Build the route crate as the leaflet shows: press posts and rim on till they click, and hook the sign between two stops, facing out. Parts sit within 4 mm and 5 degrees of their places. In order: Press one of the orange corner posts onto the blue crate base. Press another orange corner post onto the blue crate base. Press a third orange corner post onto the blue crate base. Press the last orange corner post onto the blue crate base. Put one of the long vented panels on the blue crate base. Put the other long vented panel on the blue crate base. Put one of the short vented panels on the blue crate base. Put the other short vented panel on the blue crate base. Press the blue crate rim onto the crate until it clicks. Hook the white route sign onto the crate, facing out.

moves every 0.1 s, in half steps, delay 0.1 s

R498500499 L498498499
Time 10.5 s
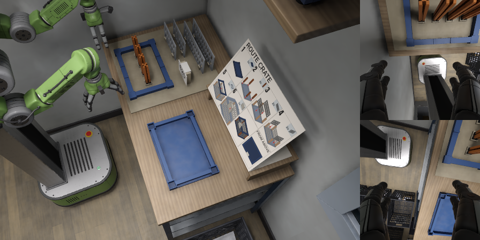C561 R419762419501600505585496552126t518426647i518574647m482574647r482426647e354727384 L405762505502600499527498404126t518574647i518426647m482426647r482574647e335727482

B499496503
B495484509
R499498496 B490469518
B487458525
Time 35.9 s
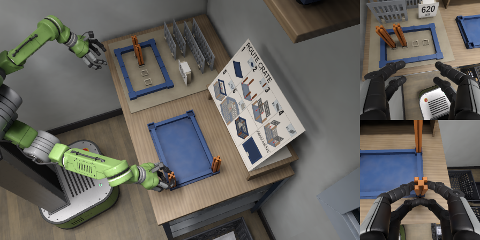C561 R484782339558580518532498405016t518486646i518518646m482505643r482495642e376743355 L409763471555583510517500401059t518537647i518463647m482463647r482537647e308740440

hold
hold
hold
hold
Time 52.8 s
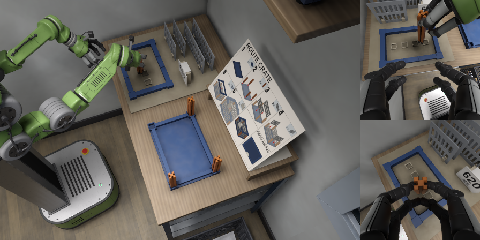C561 R449769469514581556597500475016t518486646i518518646m482505642r482495642e387731379 L409763471555583509517500401059t518537647i518463647m482463647r482537647e307739440

R516504376498556501500
R517504378500556500500
R517504378499556498500
R518504380498556499500
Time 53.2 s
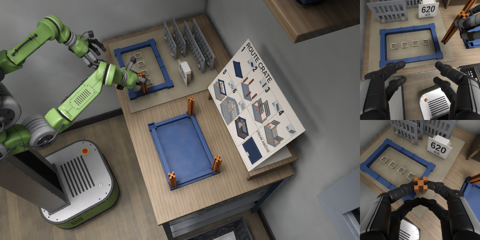C561 R452770446533582547582501442016t518486646i518518646m482505642r482495642e374733363 L409763471555583509517500401059t518537647i518463647m482463647r482537647e307739440

R520504381498556501500
R519510392498552501500
R515518405498546499500
R512526436498532499500
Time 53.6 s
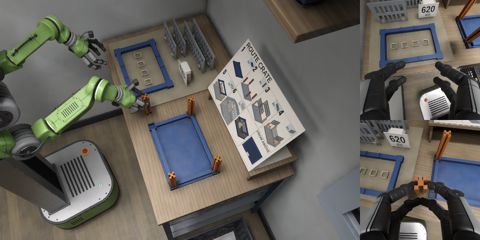C561 R457771417550582529548501412016t518486646i518518646m482505642r482495642e364732355 L409763471555583509517500401059t518537647i518463647m482463647r482537647e307739440

R507528469498516499500
R503520489
R499508496
hold
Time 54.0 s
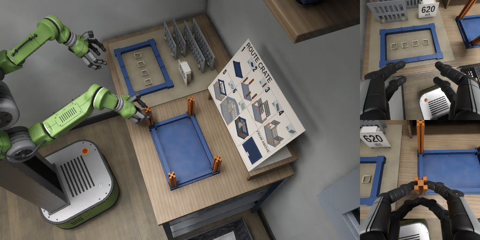C561 R459776408554582520535500406016t518486646i518518646m482505642r482495642e361733354 L409763471555583509517500401059t518537647i518463647m482463647r482537647e307739440

hold
hold
hold
R502504499500502500500
R504508501499504498500e502510501
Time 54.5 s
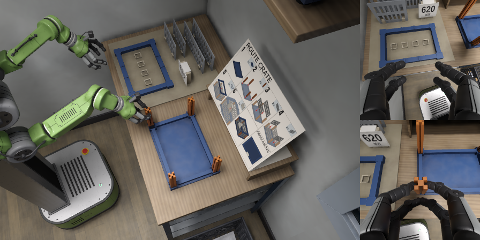C561 R459777407554582519534500406016t518486646i518518646m482505642r482495642e361733354 L409763471555583509517500401059t518537647i518463647m482463647r482537647e307739440

R502512499
R500514500
R500518500
R499524498
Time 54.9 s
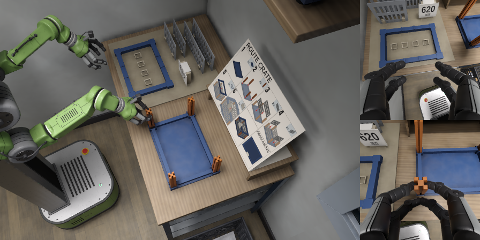C561 R460779407555581518533499406016t518486646i518518646m482505642r482495642e361734354 L409763471555583509517500401059t518537647i518463647m482463647r482537647e308739440

R499528498
R498528501502500499500
R495532497
R494538495
